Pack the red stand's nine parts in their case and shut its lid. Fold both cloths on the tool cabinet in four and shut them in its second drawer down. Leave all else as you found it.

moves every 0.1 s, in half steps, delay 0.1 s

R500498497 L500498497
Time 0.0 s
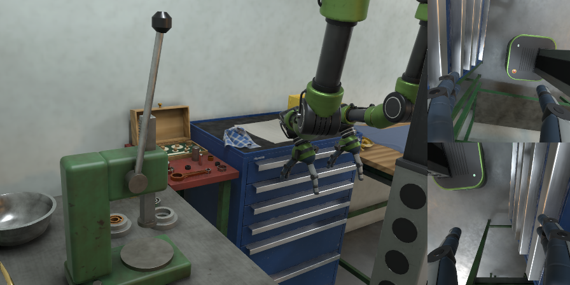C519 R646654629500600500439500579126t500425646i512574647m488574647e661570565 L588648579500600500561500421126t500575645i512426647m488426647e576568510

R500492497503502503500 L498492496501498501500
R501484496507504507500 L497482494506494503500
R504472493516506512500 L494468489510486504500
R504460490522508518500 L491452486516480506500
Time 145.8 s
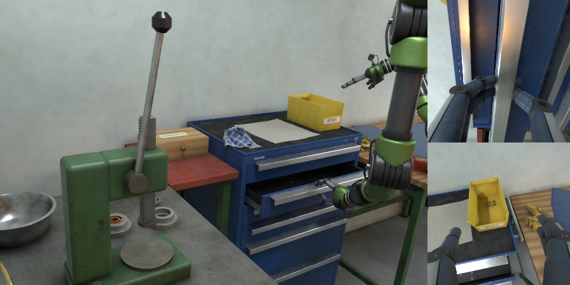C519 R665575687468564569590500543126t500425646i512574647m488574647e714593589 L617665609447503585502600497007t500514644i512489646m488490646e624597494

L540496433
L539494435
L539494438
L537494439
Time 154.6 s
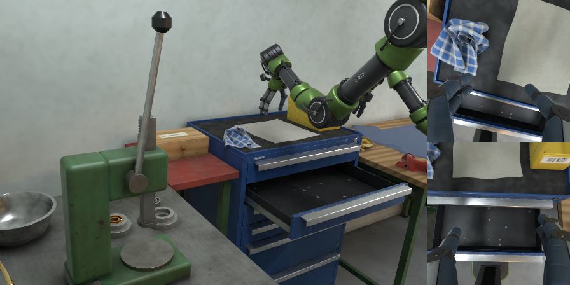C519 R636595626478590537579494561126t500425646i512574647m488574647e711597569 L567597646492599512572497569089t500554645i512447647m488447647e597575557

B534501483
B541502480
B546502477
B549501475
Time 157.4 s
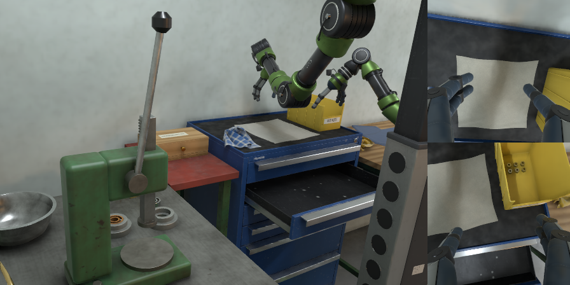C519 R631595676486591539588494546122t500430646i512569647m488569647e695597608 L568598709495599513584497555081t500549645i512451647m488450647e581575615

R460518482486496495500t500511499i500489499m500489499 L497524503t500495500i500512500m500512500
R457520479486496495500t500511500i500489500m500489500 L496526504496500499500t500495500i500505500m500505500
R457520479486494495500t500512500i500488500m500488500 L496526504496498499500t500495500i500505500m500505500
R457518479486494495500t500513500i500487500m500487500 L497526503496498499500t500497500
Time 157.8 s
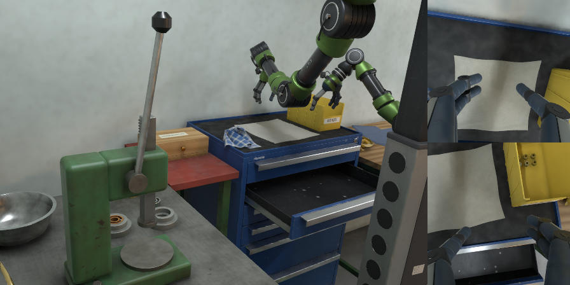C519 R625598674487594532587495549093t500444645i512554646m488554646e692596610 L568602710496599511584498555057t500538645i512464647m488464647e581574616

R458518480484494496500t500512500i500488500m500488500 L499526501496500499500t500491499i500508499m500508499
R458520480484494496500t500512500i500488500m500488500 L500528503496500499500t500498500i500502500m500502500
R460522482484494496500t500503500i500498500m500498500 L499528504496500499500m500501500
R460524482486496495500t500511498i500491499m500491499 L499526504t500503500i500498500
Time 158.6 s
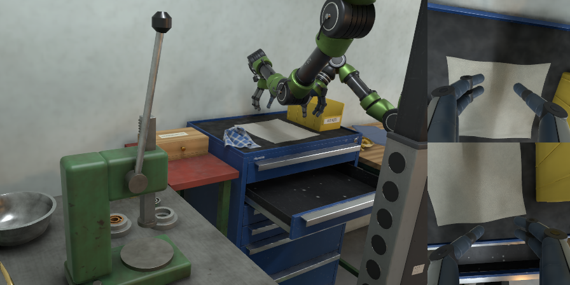C519 R612606668491598516584499554049t500467645i512533646m488533646e685594616 L567611712497600506583499555050t500534645i512467647m488467647e580573618

R468536487490498493500 L499526504496500499500
R470536488490498493500 L499526504496500499500
R471538490490498493500 L499526504496500499500
R471540490490498493500 L497526503
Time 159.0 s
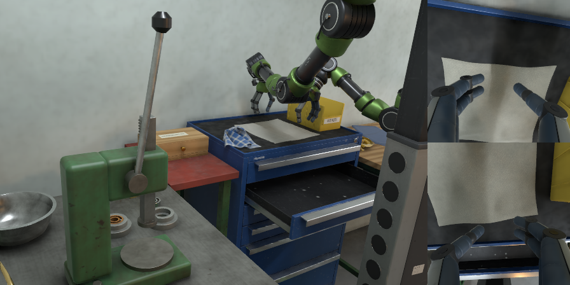C519 R607612666495599510583499555051t500466645i512534647m488534647e681593617 L566615712498600503583500556050t500534645i512467646m488467647e580571619

R471542490490500493500 L497526503496500499500
R473540491491500495500 L497526503
R478536491491500495500 L500522503497500500500
R484528494494498495500 L501518501497498500500
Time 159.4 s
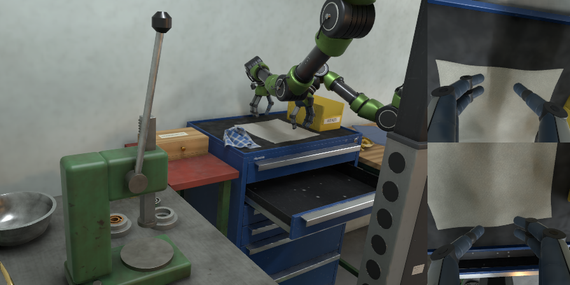C519 R602618665499600504583499556051t500466646i512534647m488534647e678592619 L565620713499600501583501556050t500534645i512467646m488467647e579569621

R488516495
hold
R500502497
L501498499
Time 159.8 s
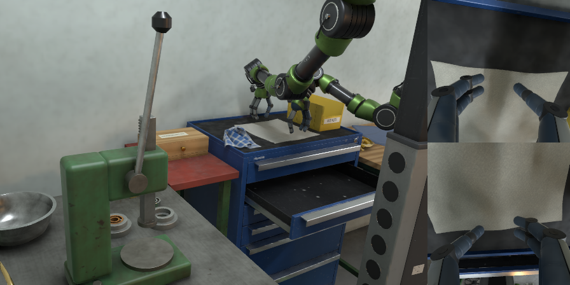C519 R599622664502600501582498556051t500466646i512534647m488534647e676591620 L565622714499600499582501557050t500534645i512467646m488467647e579569622

hold
hold
R501504499 L501502499
R501508499 L501508499499502501500
R500516497 L503514497
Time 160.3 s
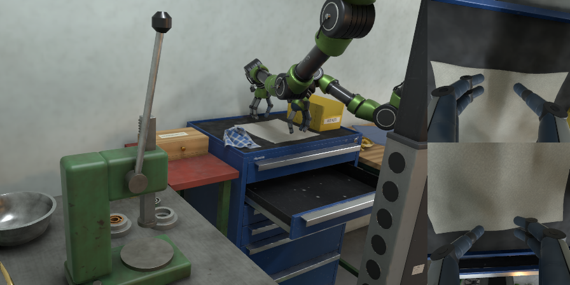C519 R599623664502600501582498557051t500466646i512534647m488534647e677591620 L565623714499600499582501557050t500534645i512467646m488467647e579568622

R500522497 L503520497
R500526497501500499500 L503524497499500501500
R500526500 L503526497
R500522500 L501522499499500501500
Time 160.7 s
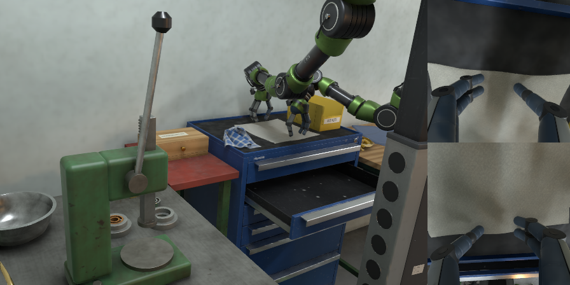C519 R599626664502600501582498557051t500466646i512534647m488534647e677591619 L565626714498600498583503556050t500534645i512467646m488467647e579568622

R501518499 L501516499
L501510499
hold
hold
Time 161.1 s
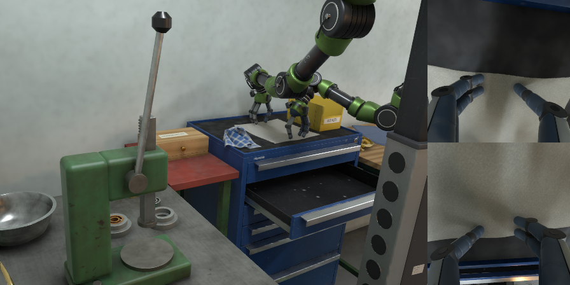C519 R599629664502600502582497557050t500467645i512534647m488534647e677591619 L565629714498600498583503556049t500534645i512467646m488467647e579567623

hold
Rt500504500i500495499m500495499 Lt500497501i500504500m500504500
Rt500505500 Lt500496501i500505500m500505500
Ri500495500m500495500 Lt500496500m500505500
R503504500t500505500i500495500m500495500 Lt500495500i500505500m500505500
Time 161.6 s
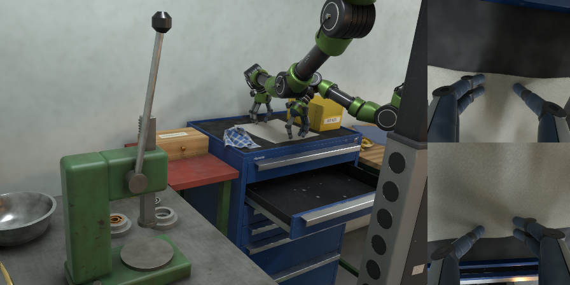C519 R599629664502600502582498556046t500468645i512530646m488531646e677591619 L565628714498600499583503556045t500532645i512470647m488470647e579567623

Rt500505500m500496500 Lt500495500i500505500m500505500
Ri500495500m500495500 Li500505500m500505500
Rt500505500i500495500m500495500 Lt500496500i500505500m500505500
Ri500495500m500495500 Lt500495500i500505500m500505500
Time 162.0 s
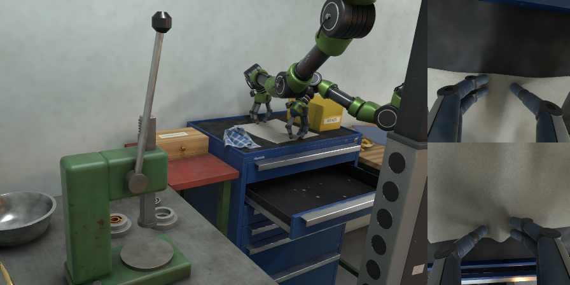C519 R599629664502600501582498557037t500472645i512526646m488526646e677591619 L565629714498600499583503556035t500527645i512475646m488476647e579567623

Rt500504500i500495500m500495500 Li500505500m500505500
Rt500504500i500495500m500495500 Lt500496500i500505500m500505500
Rt500504500i500495500m500495500 Lt500496500i500505500m500505500
Rt500504500i500495500m500495500 Lt500496500i500505500m500505500
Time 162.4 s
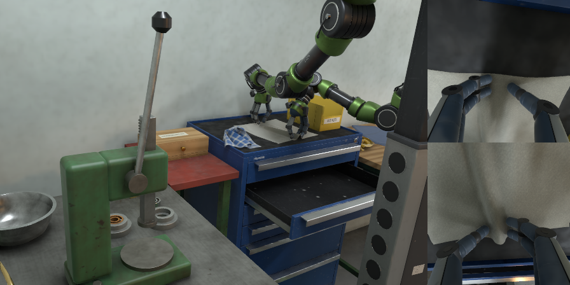C519 R599629664502600501582498557028t500475645i512520646m488520646e677591619 L565629714498600498583503556024t500522645i512481647m488481647e579567623

Rt500504500i500495500m500495500 Lt500496501i500505500m500505500
Rt500504500i500495500m500495500 Lt500496501i500505500m500506500
Rt500504500i500495500m500496500 Lt500496501i500505500m500506500
Rt500504500i500495500m500496500 Lt500495500i500505500m500506500
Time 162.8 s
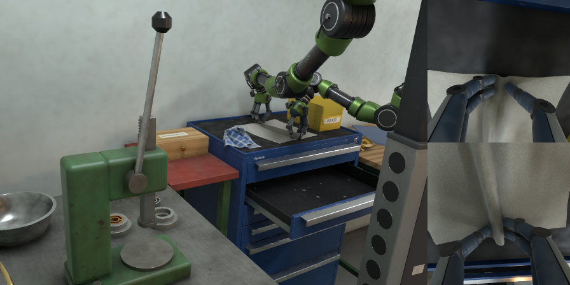C519 R599629664502600502582498557018t500480645i512514647m488515646e677591619 L565629714498600498583503556014t500518645i512486647m488487647e579567623

Ri500495500m500496500 Lt500495500i500505500m500506500
Rt500503500i500495500m500496500 Lt500495500i500505500m500506500
Rt500503500i500495500m500496500 Lt500496500i500505500m500506500
Rt500503500i500495500m500496500 Lt500496500i500505500m500506499
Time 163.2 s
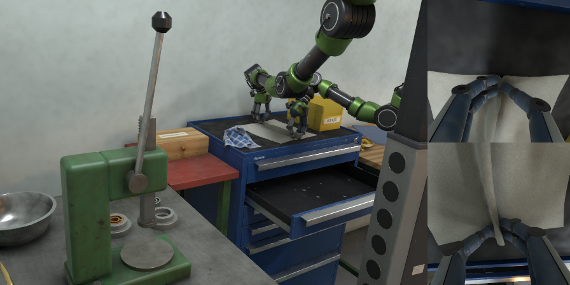C519 R599629664502600502582497556009t500483645i512508646m488510646e677591619 L565629714498600498583503556002t500512645i512492647m488494647e579567623

Rt500503501i500496501m500496501 Lt500496500i500505500
Rt500503501i500496501m500496501 L501504496t500495500i500506499
Rt500503500i500496500m500496500 Lt500496498i500504498m500505498
Rt500505500m500495500 Lt500488494i500510495m500512495
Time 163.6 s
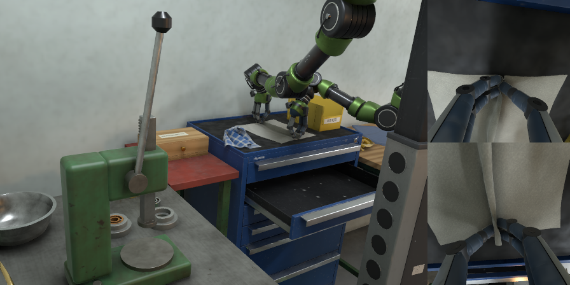C519 R599629664502600502582497556000t500487645i512503647m488505647e677591619 L565628714497600498583503556000t500509646i512496647m488496647e579567623

Rt500505500 Lt500480489i500516491m500518491
Lt500479488i500518491m500519490
Rt500505498i500495498m500496498 Li500517491
Rt500513494i500488495m500489495
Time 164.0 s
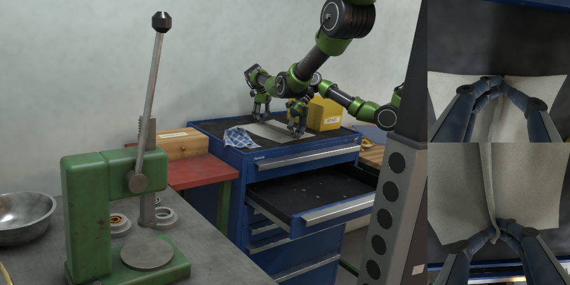C519 R599628664502600502582497557000t500489646i512503647m488503647e677591619 L565629714497600498583503556000t500508645i512497646m488498647e579567623

Rt500521489i500482491m500483491
Rt500522488i500482490m500483491
hold
hold
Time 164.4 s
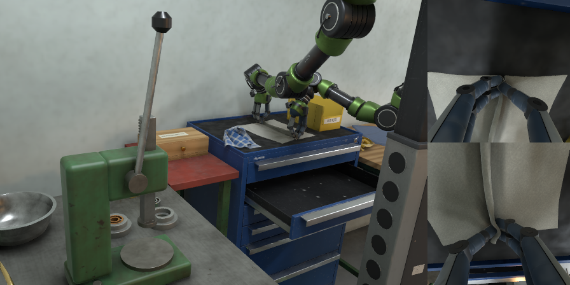C519 R599629664502600502582497556000t500490645i512501647m488501646e677591619 L565629714497600498583503556000t500508645i512497646m488498647e579567623

Rt500521489
Lm500518491
Lt500487493i500509495m500510494
Lt500506499i500490500m500490500
Lt500519500i500474500m500472500
Lt500527501m500474500
Lt500527501i500471500m500471500
Lt500522500i500483499m500482499
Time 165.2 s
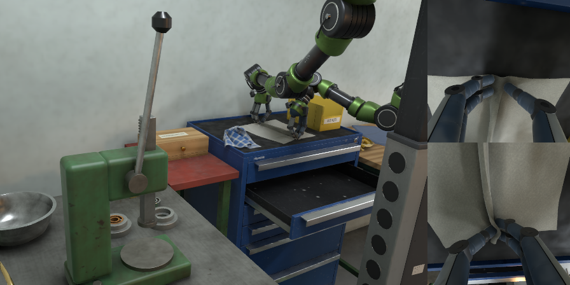C519 R599629664502600502582497556000t500490645i512501647m488501646e677591619 L565629714497600498583503556025t500522644i512479646m488479647e579567623

Lt500515500i500493500m500493500
Lt500510500i500501500m500501500
Lt500505501i500503501
Lt500498500i500503500m500503500
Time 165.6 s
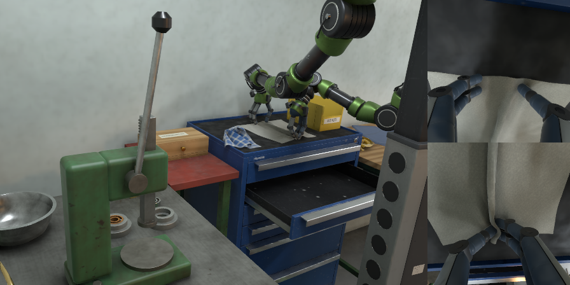C519 R599629664502600502582497556000t500490645i512501647m488501646e677591619 L565629714498600498583503556060t500542644i512465646m488464646e579567623

Lt500485499i500508499m500508499
Lt500475496i500514497m500514497
Lt500476496i500515497m500515497
Li500512498m500512498
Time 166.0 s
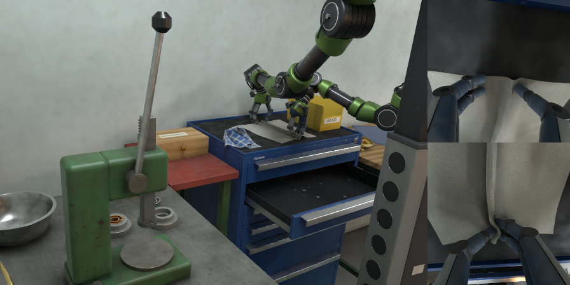C519 R599629664502600502582497556000t500490645i512501647m488501646e677591619 L565629714498600498583503556041t500531644i512472645m488472645e579568623

Lt500496500i500506500m500505500
Lt500501502m500502501
Lt500503503i500500502m500500502
L500498497501500499500t500503503i500499502m500499502
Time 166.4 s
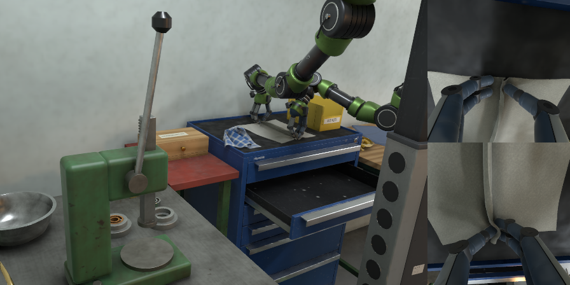C519 R599629664502600502582497557000t500490645i512501647m488501646e677591619 L565629714497600498583503556018t500518642i512483644m488483644e579568623

L500500497503498497500t500503502
L500502497503498497500
hold
L500502497501500499500
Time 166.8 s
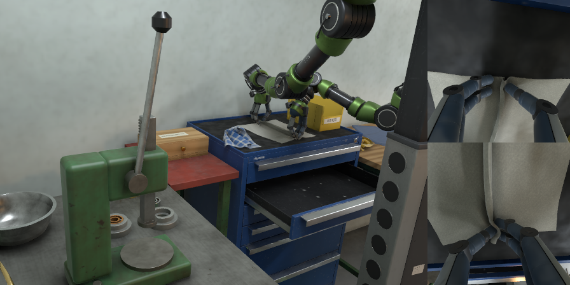C519 R599629664502600502582497556000t500490645i512501646m488501646e677591619 L565629714499600499583502556020t500519644i512483646m488482646e579568622

Li500499501
Lt500503502
Lt500503501
Lt500501501
Lt500494499i500505499m500505499
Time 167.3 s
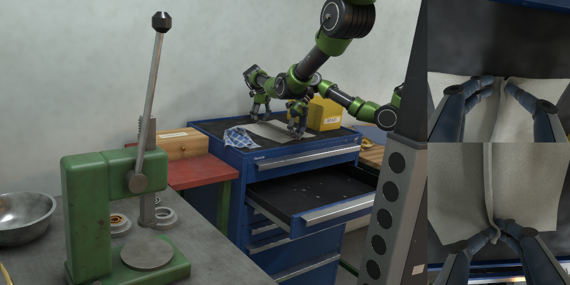C519 R599629664502600502582497556000t500490645i512501646m488501646e677591619 L565629714499600500583501556021t500520645i512483646m488482646e579568622

Lt500487496i500510497m500511497
Lt500481492i500515494m500516494
Lt500484493i500513495m500514495
Li500510497m500510497
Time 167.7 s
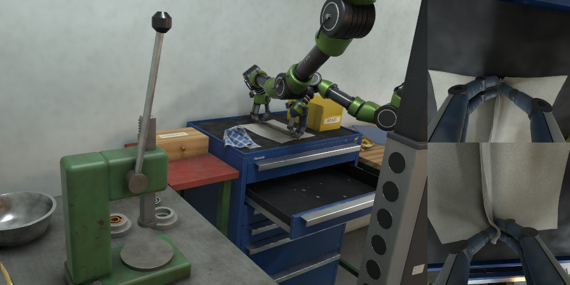C519 R599629664502600502582497557000t500490645i512501646m488501646e677591619 L565629713499600500583501556000t500507640i512493642m488493642e579568622

Lt500492497
Li500508498m500508498
Lt500491496i500508497
Lt500490496i500509497m500508497
Lm500509496
Lt500489495i500509496
R503498500 L501494499i500510496
R503490497 L503486500t500489495
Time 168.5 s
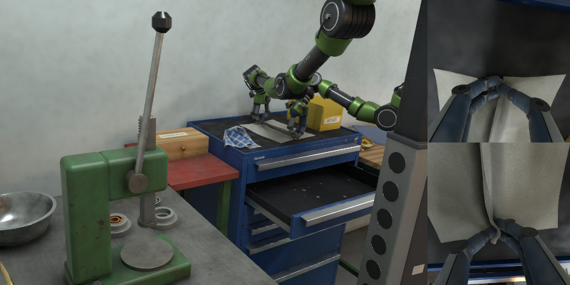C519 R599629664502600502582497557000t500490645i512501646m488501646e677591619 L565629713499600500583501556000t500506641i512495644m488495643e579568622

R503478497 L503474500
R503466497 L503464500m500510496
R503458497 L501456499
R503454497 L501454499t500488494i500511495
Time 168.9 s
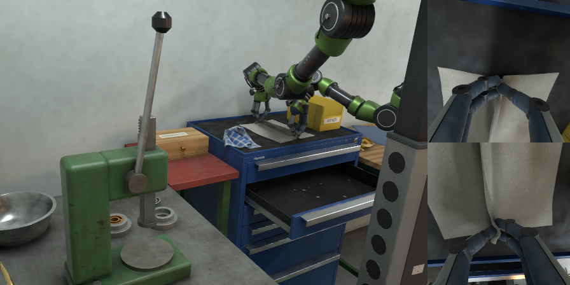C519 R599625664502600502582497556000t500490645i512501647m488501646e677591619 L565626714499600500583501556000t500506641i512495644m488495644e579568622

R503454497501500501500 L501452499501500501500
R503456497 L501454499
R503456497500500503500 L501454499504500501500
R503456497500500503500 L501454499
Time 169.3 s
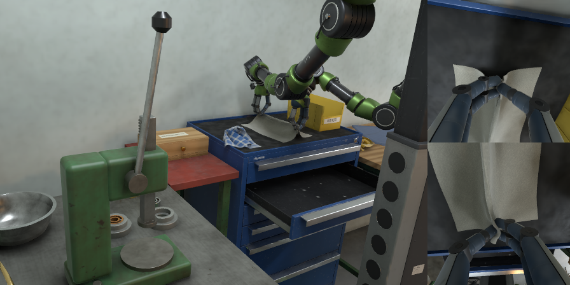C519 R599618664502600502583497556000t500490645i512501647m488501646e676591620 L565618714499600500583501556000t500506641i512495644m488495644e579568622

R501454499 L503454500
R501454499501500501500 L504452498501500501500
R501454499501500501500 L503452500
R503456497 L501452499501500501500
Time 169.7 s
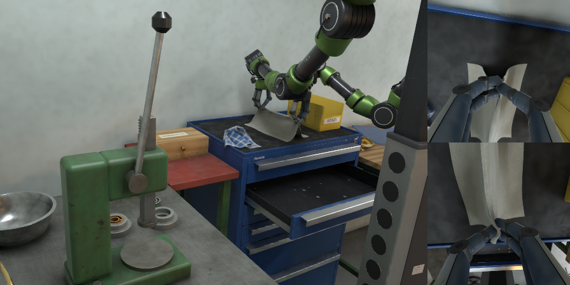C519 R599611664500600503583498556000t500490645i512501647m488501646e675590621 L565611714498600502583500556000t500506641i512495644m488495644e579569622

R503456497501500501500 L501452499
R503456497502500504500 L501454499503500500500
R503454497 L503454500504500501500
R503454497 L504454498
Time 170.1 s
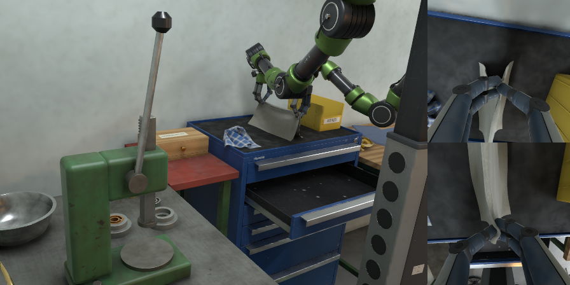C519 R599604664499600504583499556000t500490645i512501647m488501646e673589622 L565604714498600503583500556000t500506641i512495644m488495644e579568622

R503460497501500501500 L504460498
R503468497 L503468497
R503480497 L501478499
L501488499
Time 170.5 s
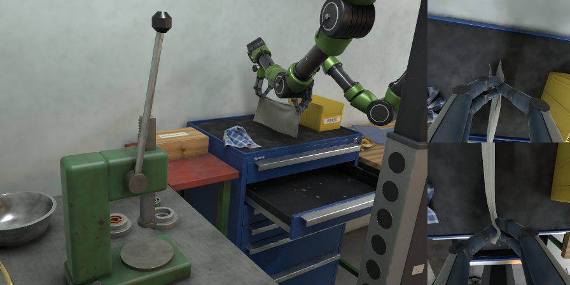C519 R599598664498600504583499556000t500490645i512501647m488501646e672588624 L565598714498600504583500556000t500506641i512495644m488495644e578567623

hold
hold
hold
hold
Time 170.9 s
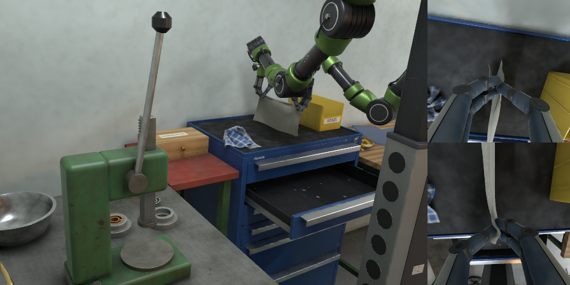C519 R599598664498600504583499556000t500490645i512501647m488501646e671588624 L565597714498600504583500556000t500506641i512495644m488495644e578567623

hold
hold
hold
hold
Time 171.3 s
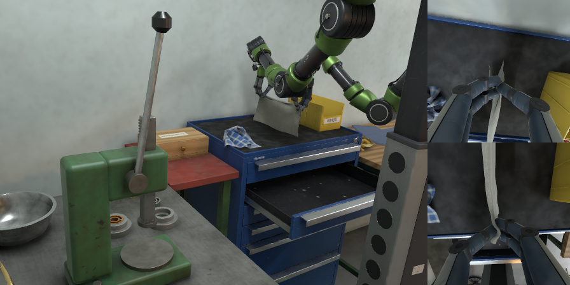C519 R599598664498600504583499556000t500490645i512501647m488501646e671588624 L565597714498600504583500556000t500506641i512495644m488495644e578567623

hold
hold
hold
hold
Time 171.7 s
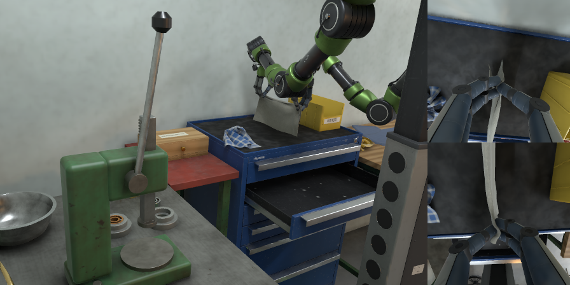C519 R599598664498600504583499556000t500490645i512501647m488501646e671588624 L565597714498600504583500556000t500506641i512495644m488495644e578567623

hold
hold
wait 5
R494496492499500504500 L494494492501500501500
R484492485495500509500 L485492486
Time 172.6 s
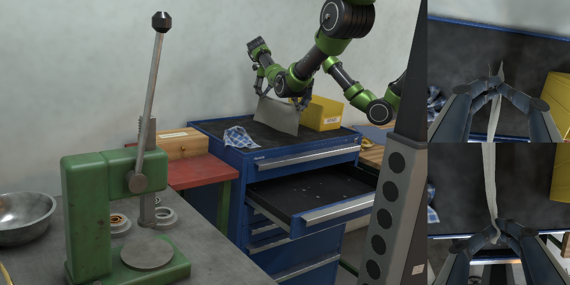C519 R599598664498600504583499556000t500490645i512501647m488501646e671588624 L565597714498600504583500556000t500506641i512495644m488495644e578567623

R471486476492502514500 L472488477501502501500
R461482469489502520500 L461484469501502501500
R455482463488502525500 L453484465503502503500
R452484461488502525500 L450484462503502503500
